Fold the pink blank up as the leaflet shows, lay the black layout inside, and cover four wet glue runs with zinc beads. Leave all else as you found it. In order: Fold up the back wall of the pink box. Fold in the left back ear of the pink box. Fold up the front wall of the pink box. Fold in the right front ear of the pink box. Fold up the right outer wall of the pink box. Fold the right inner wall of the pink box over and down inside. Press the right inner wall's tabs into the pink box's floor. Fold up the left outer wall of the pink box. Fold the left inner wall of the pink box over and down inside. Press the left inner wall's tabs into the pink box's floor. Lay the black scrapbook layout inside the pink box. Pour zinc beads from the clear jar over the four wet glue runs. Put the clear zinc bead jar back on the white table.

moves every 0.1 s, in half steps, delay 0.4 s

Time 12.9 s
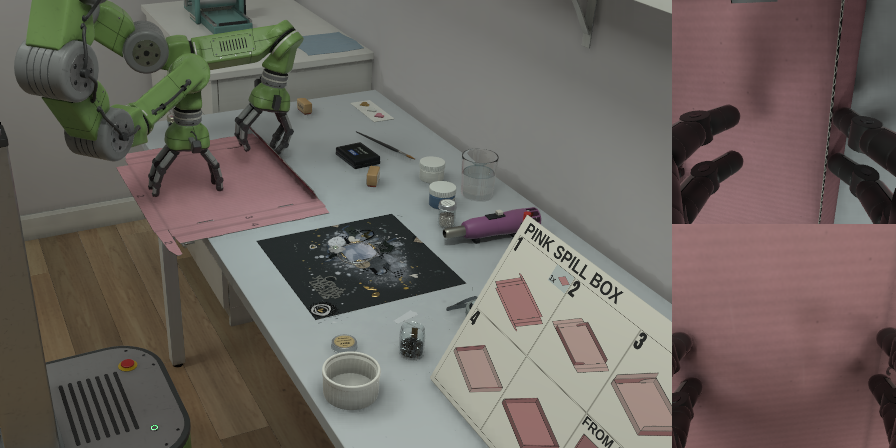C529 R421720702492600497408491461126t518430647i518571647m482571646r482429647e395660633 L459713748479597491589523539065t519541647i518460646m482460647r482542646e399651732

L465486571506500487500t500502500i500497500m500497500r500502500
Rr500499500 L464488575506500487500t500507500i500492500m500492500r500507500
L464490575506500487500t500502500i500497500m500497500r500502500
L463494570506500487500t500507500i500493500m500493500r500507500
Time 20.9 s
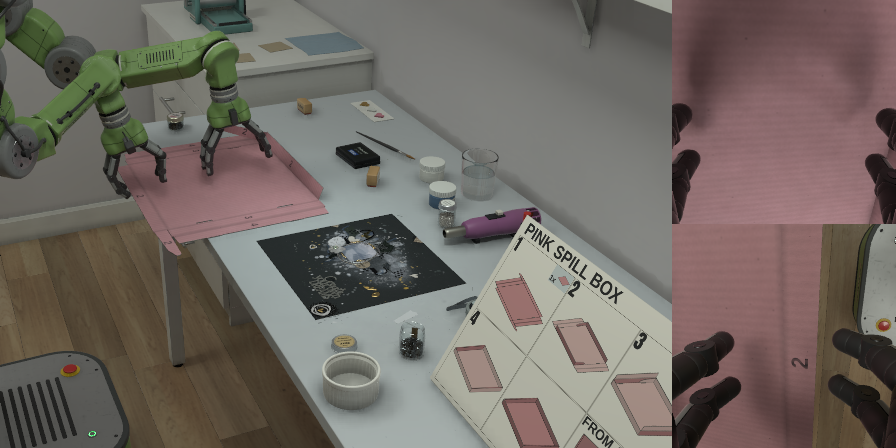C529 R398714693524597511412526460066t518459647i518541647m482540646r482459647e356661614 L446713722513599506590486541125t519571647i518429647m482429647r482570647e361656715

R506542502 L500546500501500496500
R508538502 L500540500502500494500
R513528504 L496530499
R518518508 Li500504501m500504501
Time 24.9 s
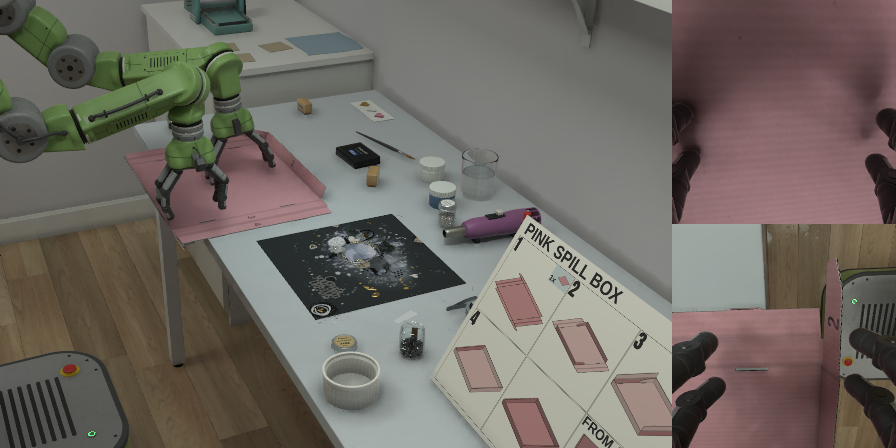C529 R433710653500600501409501459096t518444647i518556647m482556647r482444647e361657625 L448720723512599505590487540125t519571647i518429646m482430646r482570647e364655716

Ri500502500
Rt500499500
R500510500t500499500
R500528500
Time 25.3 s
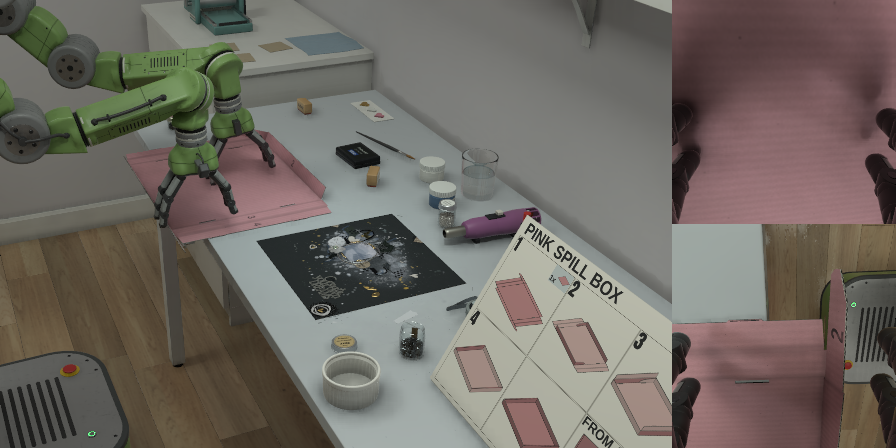C529 R433711653500600500409500459126t518427647i518574647m482574647r482426647e362657625 L448720723512599505590487540125t519571647i518429646m482430646r482570647e364655716

R500542500
R503546499
R514536502 Li500504502
R531516508
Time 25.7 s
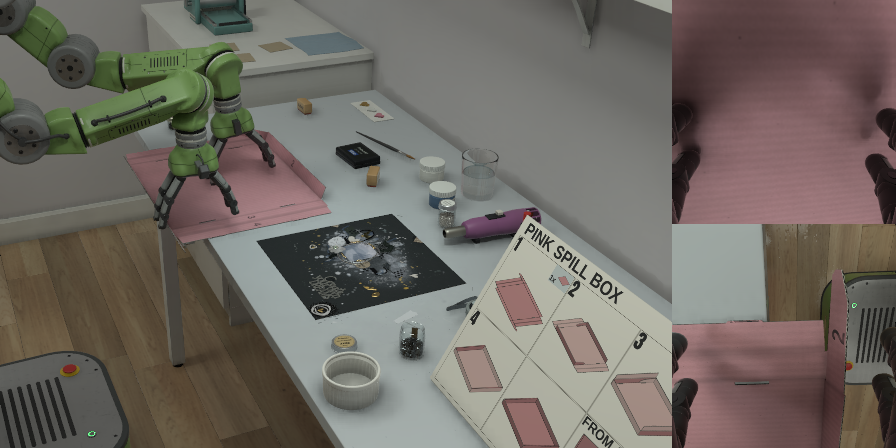C529 R433713653500600500409500459126t518426647i518574647m482574647r482426646e362657625 L448719723512599505590487540125t519571647i518429646m482429647r482570647e364655716

R541502515
R538500519
R531500523m500499500 Lm500500501
R523500526m500498500
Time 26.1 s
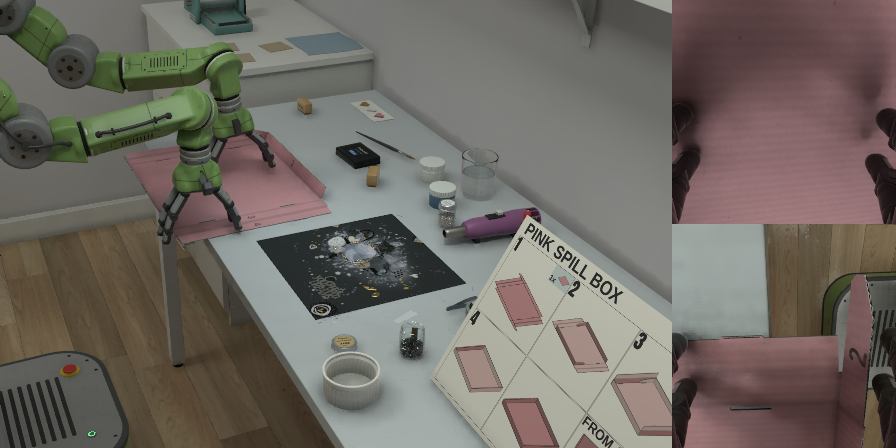C529 R436720653500600500409500459126t518426647i518574647m482574647r482426646e365659626 L448719723512599505590487540125t519571647i518429647m482430647r482570647e364655716

R517498533
R512498535
R503500537
R493500535 Lm500501500
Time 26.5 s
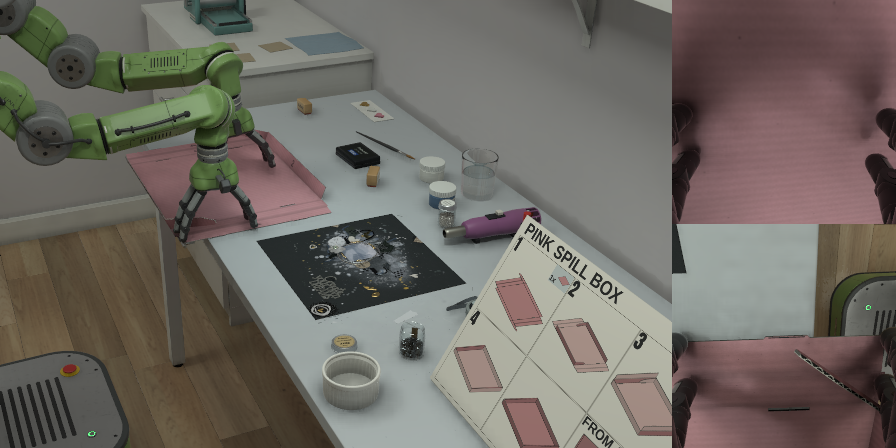C529 R443720658499600500409500459126t518426647i518574647m482574647r482426646e372659629 L448719723512599505590487540125t519571647i518429647m482429647r482570647e364655716

R487498534
R479498531
R475500526500500500500
R473500519
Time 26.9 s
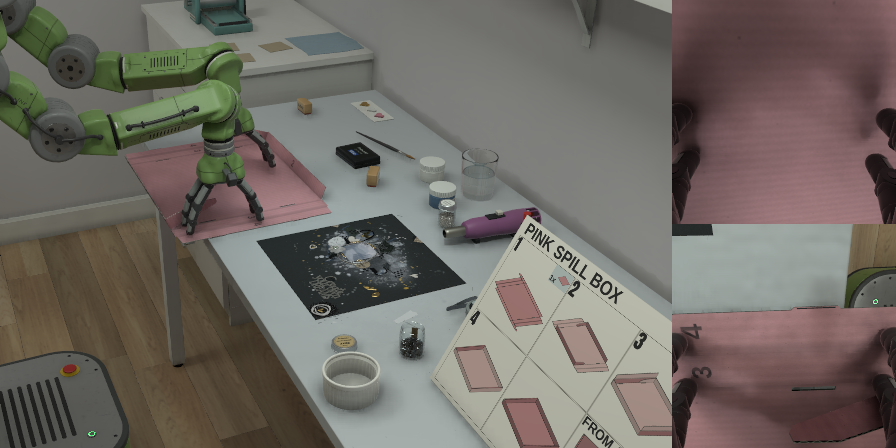C529 R444720666500600500409500459126t518426647i518574647m482574646r482426646e375659632 L448719723512599505590487541125t519571647i518429647m482429647r482570647e364655716

R477500512m500501500
R481500506
R496492499 L488512498502500494500t500503500i500500502m500496500r500504500
R519480487 L486486498501500498500
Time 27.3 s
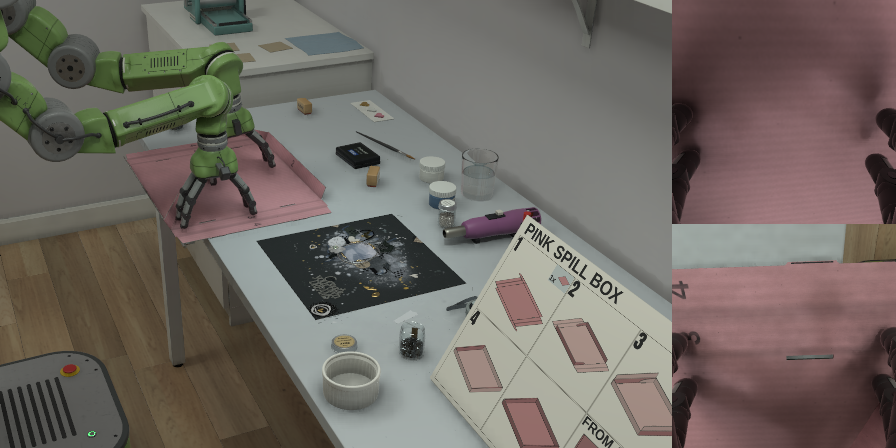C529 R439720671500600500409500459126t518426647i518574647m482573646r482426646e373659632 L448719723512599505590487540125t519571647i518429647m482430647r482570647e364655716

R531464481 L481462494499498502500i500497500
R528446478 L476444488496498505500t500501500i500497499
R516440476500504500500 L458454480495500509500
R507450473501512503500 L440470472494500511500i500497499
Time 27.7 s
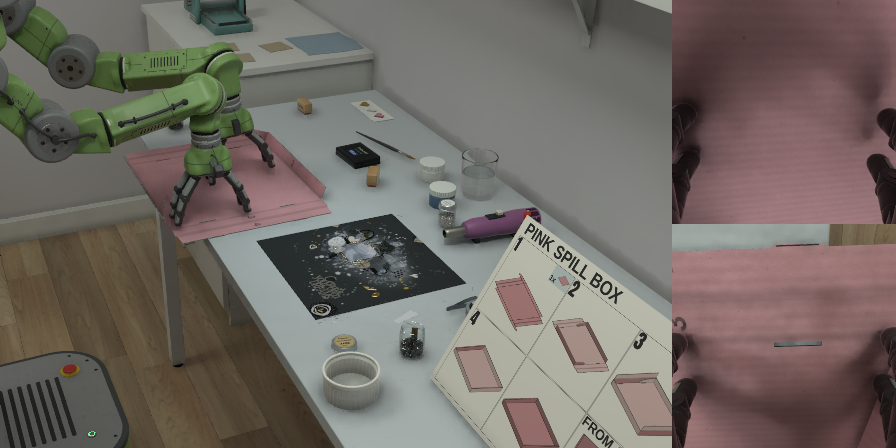C529 R439719670500600500409500459126t518426647i518574647m482574646r482426646e372659632 L447719722510599505591489540126t519573647i518430648m482426647r482574647e363655716

R502470469502520507500 L421488466493500515500
R498490468503528509500 L410498460493500517500i500499499
R493500468503534511500 L407504457494500517500
R492504466503538511500 L409506458494500517500
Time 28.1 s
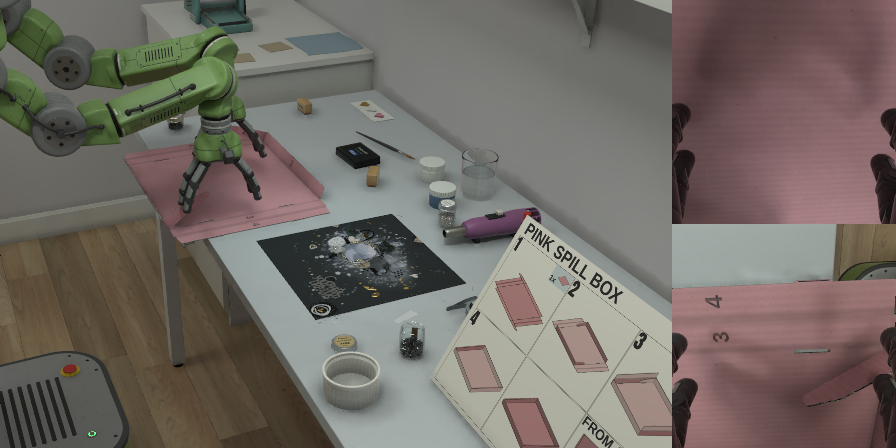C529 R443708665499600501407500462126t518426647i518574647m482574646r482426646e375656631 L439710719505600502591495541126t519574646i518427648m482425647r482574647e359656715

R492506466503538511500 L417510463493500515500
R490506465503538511500 L434516470494500513500
R492504466503536509500 L456526480495500509500
R492504466503536509500 L478534491496500505500
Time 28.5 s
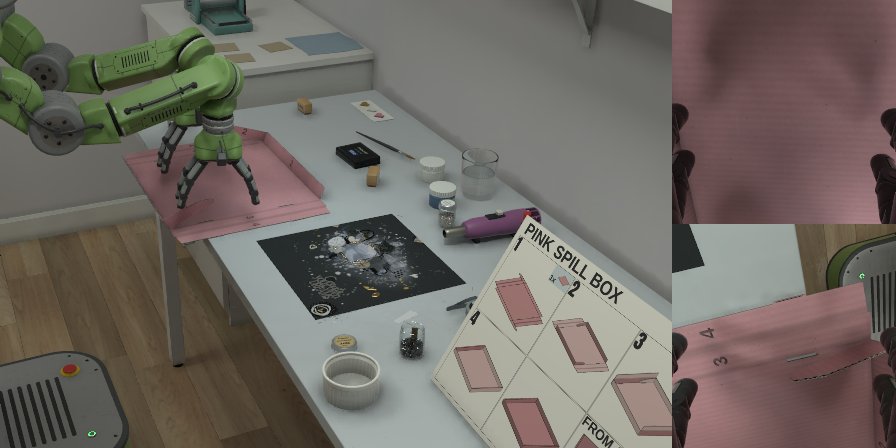C529 R443707659492600504401493485126t518426647i518574647m482574646r482426646e375655630 L420711710494600498591506541126t519574647i518426647m482425647r482574647e347660713

R492506468505536512500 L494540498499500504500
R492506466505538512500 L501542503
R492506466503538511500 L505532504t500495500i500505500m500506500r500495500
R490506465503536511500 L503524505i500501500
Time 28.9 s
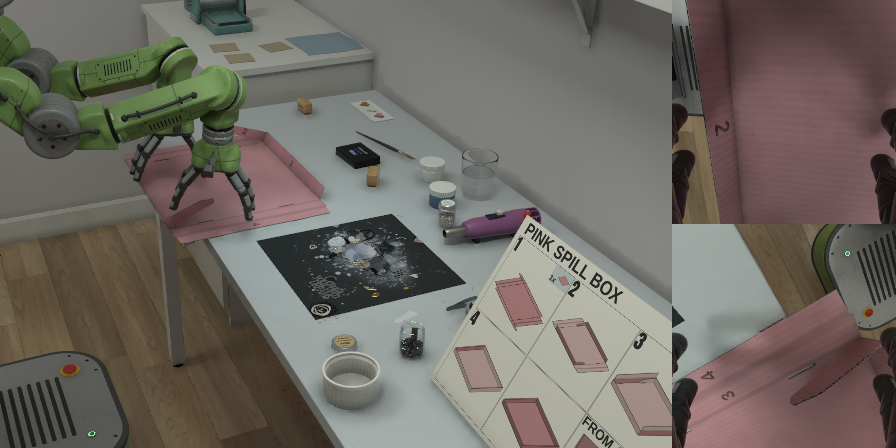C529 R441708651487599510402486512126t518426647i518574647m482574646r482426646e375656628 L410716706488599494590513541126t519574647i518426647m482425647r482574647e341662712

R492506468503536511500 L503524505t500490500m500501500r500490500
R495506469503536511500 Lt500487501r500487500
R496506467503536511500 Lt500487501r500486501
R494506467505536510500 Lr500485501
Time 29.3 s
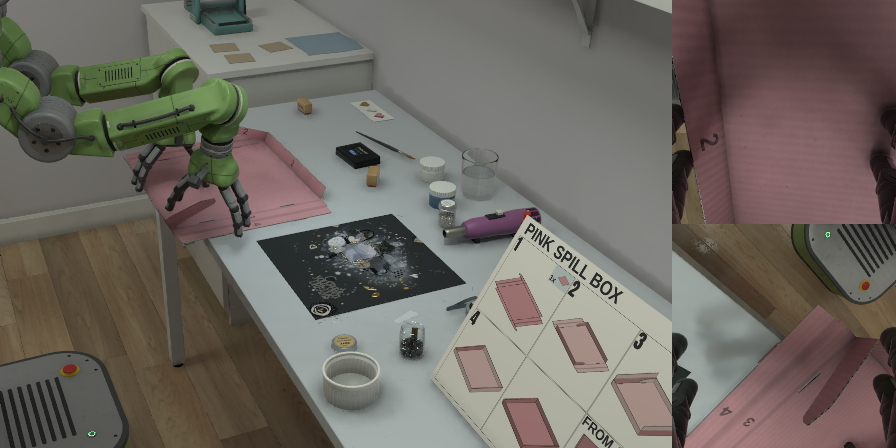C529 R439709644482597518410477537126t518426647i518574647m482574646r482426646e374656625 L412720706490599495590511541126t519573646i518426645m482426645r482573646e342663712

R492506466505538510500 Lt500489502r500484502
R490504467503538511500 Lr500484502
R492504468503536511500 Lt500490502r500485502
R492506466503536511500 Lt500489501r500491501
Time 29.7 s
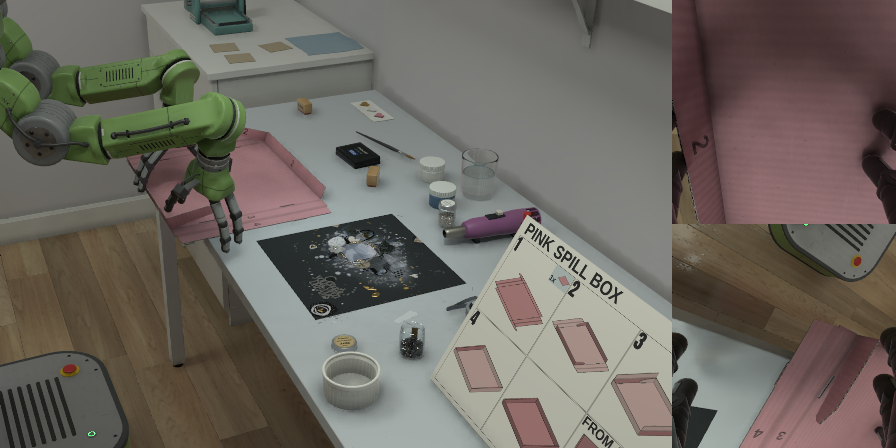C529 R438710637481595526425469559126t518426647i518574647m482574646r482426646e373657623 L413720707491600496590510541126t519566645i518422645m482422645r482566645e342663712

R493510468503534509500 Lr500491501
R493520475503530509500
R499534483502522507500 Lt500491502r500491502
R505550491501514504500 Lt500491502
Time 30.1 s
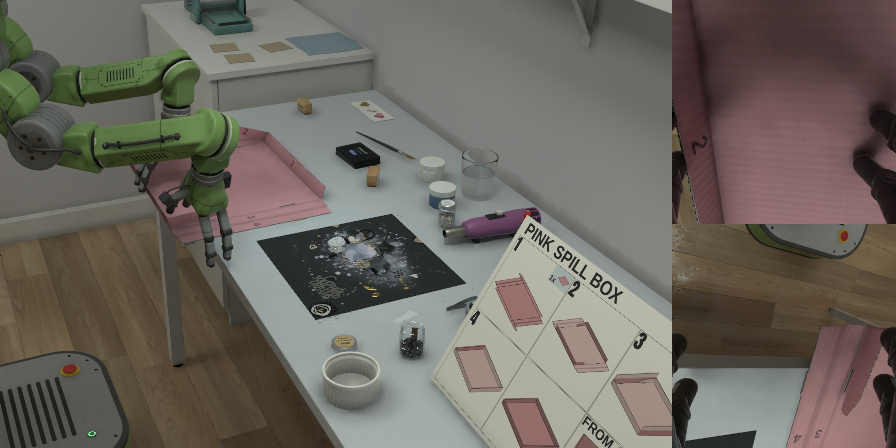C529 R436711630481592534447461575126t518426647i518574647m482574646r482426646e372659622 L414720707491600496591510541126t519565645i518422645m482423645r482559645e342663712

R507556498
R506552502
R503536503499502497500
R501516503 Lr500496501
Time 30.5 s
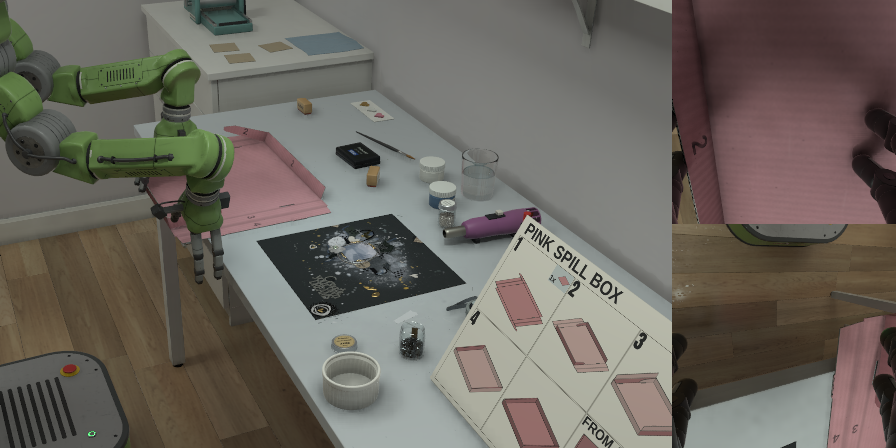C529 R436718626482590539463457582126t518426647i518574647m482574646r482426646e373661621 L414720707491600496591510541123t519562645i518423645m482423645r482559645e342663712

hold
Lt500500502i500508503m500508503r500493502
Lt500496502i500514505m500514505r500487502
Lt500492503i500519506m500519506r500481502
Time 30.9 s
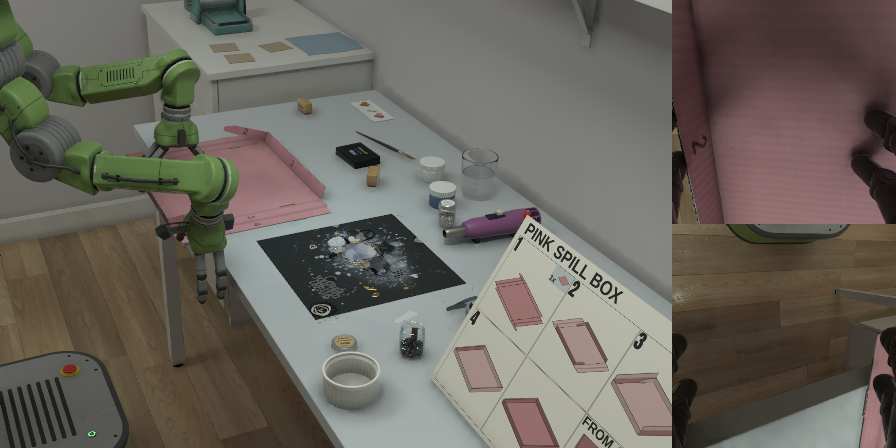C529 R437726627483590539464457583126t518426647i518574647m482574646r482426646e374663620 L414720707491600496591510541123t519562645i518423645m482423645r482559645e342663712

hold
hold
R500518500
R500538500
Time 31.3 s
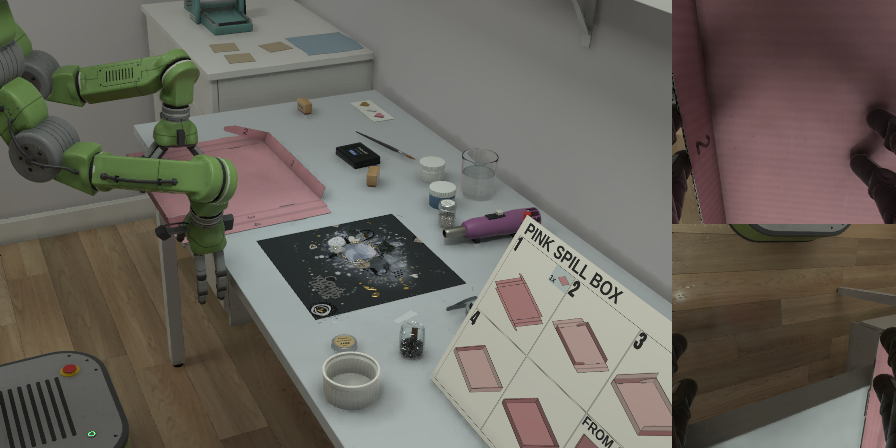C529 R437726627483591539464458583126t518426647i518574647m482574646r482426646e373663620 L413720706491600496591510541117t519564646i518431648m482431648r482555646e342663712

R503546499
R502542501
R498526506
R494510513
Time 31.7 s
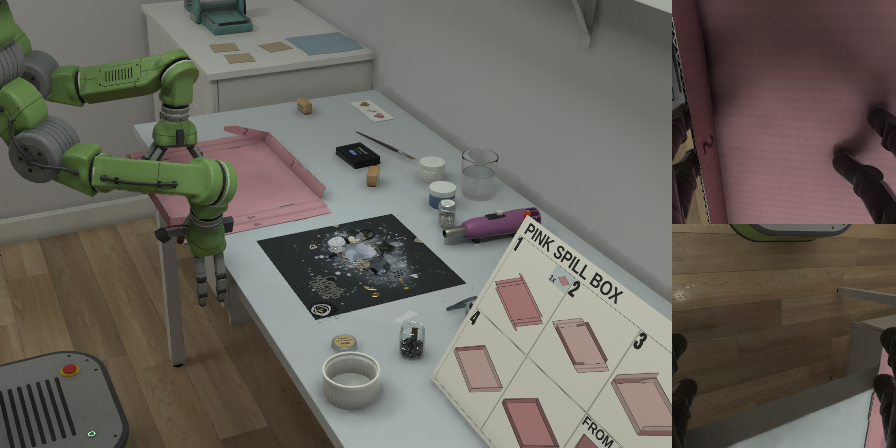C529 R437730626483591539464458583126t518426647i518574647m482574646r482426646e374664620 L413720706491600496591510541114t519564647i518434649m482434649r482545647e342663712

R493498517
R493492517
R495486515
R496482513
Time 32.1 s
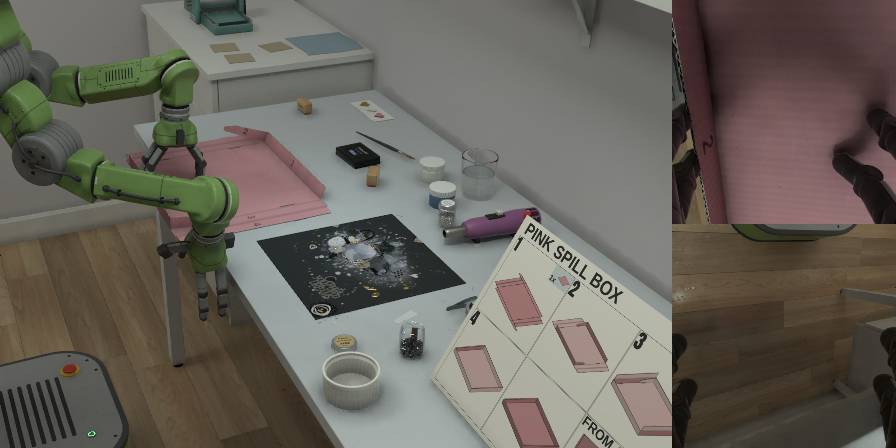C529 R437736628483591539464458583126t518426647i518574647m482574646r482426646e374665620 L413720706491600496590510541114t519564647i518434649m482434649r482545647e342663712

R496476513
R493472515
R493470517m500506498
R491470520m500509496
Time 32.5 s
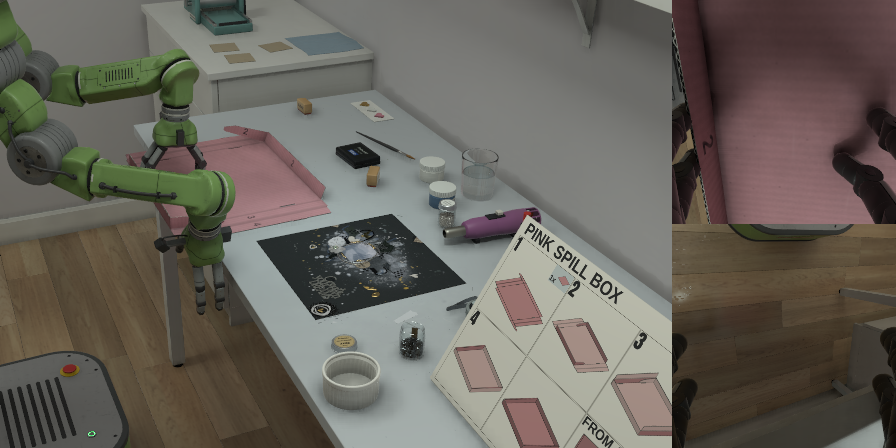C529 R436733630484591539464458583126t518426647i518574647m482570648r482426646e372665621 L413720706491600496590510541114t519564647i518433649m482434649r482545647e342663712

R490468524499498502500m500512495
R489466528496498499500m500514494
R488460532489498496500m500516494
R487456534481500494500m500516494
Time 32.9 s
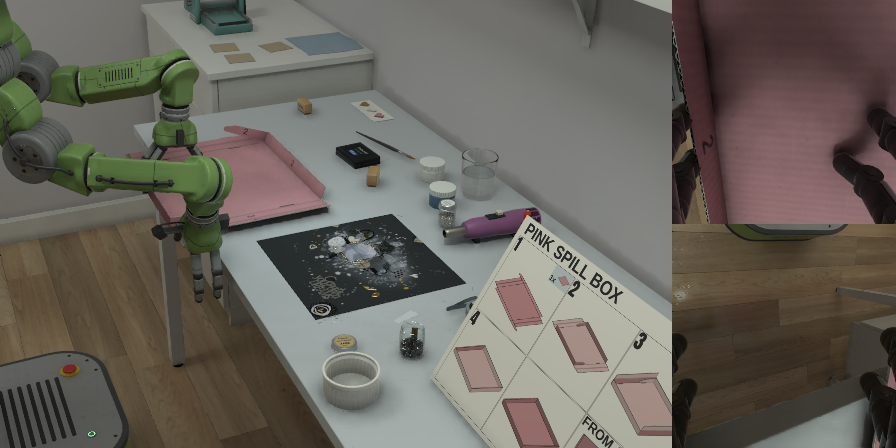C529 R435727632484591539464458583126t518426647i518574647m482565650r482426646e369664622 L413720706491600496590510541115t519564647i518433649m482433649r482545647e342663712

R492458537476500490500m500513495 Lt499486501i500513501m500513501r500492500
R497464541476500488500
R505476542480500491500
R515488538485500495500
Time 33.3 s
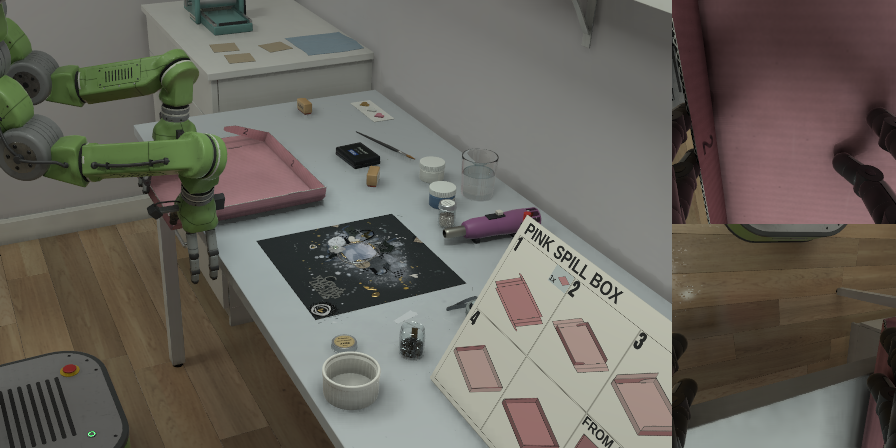C529 R432719637486594531462466586126t518426647i518574647m482573647r482426646e364663623 L413720706491600496590510541114t519564647i518434649m482434649r482545647e342663712

R517500533492500498500
R512508529496500499500i500500499 Lt500485501i500511501m500510501r500493500
R505516523i500500499
R499520516498504499500 Lt500485501i500511500m500509500r500492499
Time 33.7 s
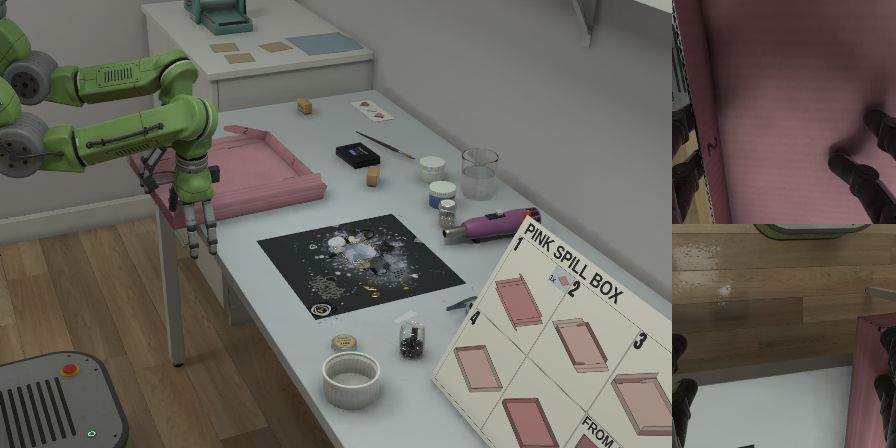C529 R433714645493599515460483590126t518426646i518574647m482575646r482426646e362663624 L413720706491600497590509542104t519561646i518440649m482442649r482540647e342663712

R498522512m500506497 Lt500485501i500511500m500509500r500493499
R501518509
R502496507i500498501m500503498
R502472507t500503500i500494501m500495501r500504500
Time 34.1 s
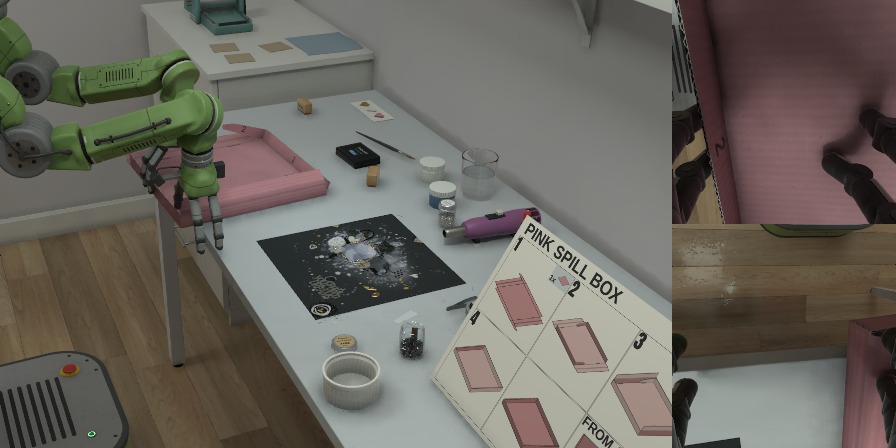C529 R434716648493599515459483590126t518426646i518575646m482577645r482426646e364663625 L413720706491600496590510542099t519559646i518444649m482446649r482534646e342663712

R506458508t500505500i500493500m500490502r500506500e508482502 Le508502502
R511454510t500507500i500493500m500489502r500508500
R513466513501500503500t500511500i500490500m500487501r500511500
R518480516505498504500t500510500i500488500m500487500r500512500
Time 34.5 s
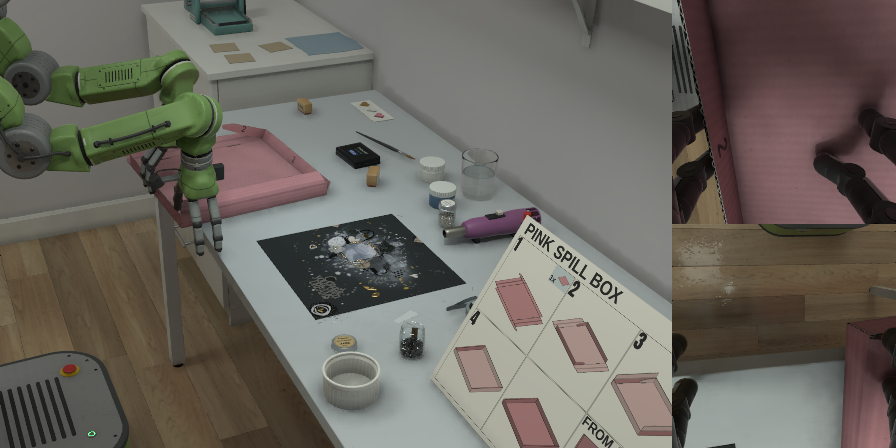C529 R434714649493599515459483590126t518427647i518572647m482578645r482427646e363663625 L413721706491600497590510542096t519557646i518445648m482447649r482530646e342663712

R525490514507498504500t500508500i500488500m500488500r500512500
R532496510510500503500t500505500i500488500m500488500r500512500
R535498507510500503500t500505500i500488500m500487500r500512500
R534500505510500503500t500506500i500488500m500487500r500512500
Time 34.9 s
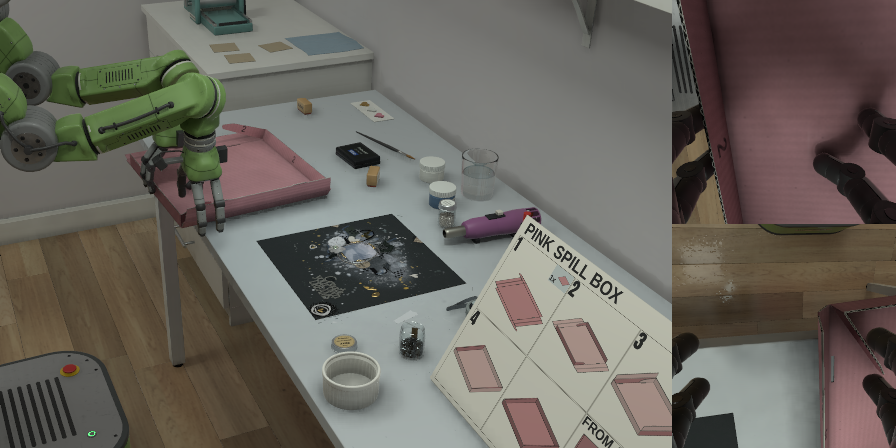C529 R437707652492598517459481589102t518440647i518558647m482560646r482441647e368660626 L413721706491600496590510541096t519557646i518445648m482447649r482530646e342663712

R534500505510500503500t500508500i500488500m500488500r500512500
R534500505508500502500t500509500i500488500m500488500r500512500
R530500505507500504500t500509500i500488500m500488500r500512500
R526500504507500504500t500509500i500488500m500488500r500512500
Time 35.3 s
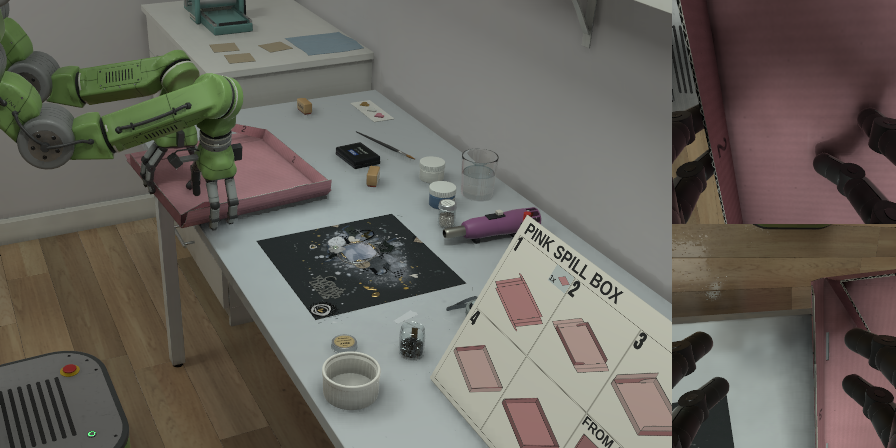C529 R444707653489596524460474588081t518447647i518544647m482545646r482455646e375659627 L413721706491600496590510542096t519557646i518445648m482447649r482530646e342663712

R523504505510500503500t500509500i500488500m500488500r500512500
R519510506510500503500t500511500i500488500m500488500r500512500
R511522504508500502500t500512500i500495500m500494500r500505500
R504534501t500512500i500495500m500495500r500505500
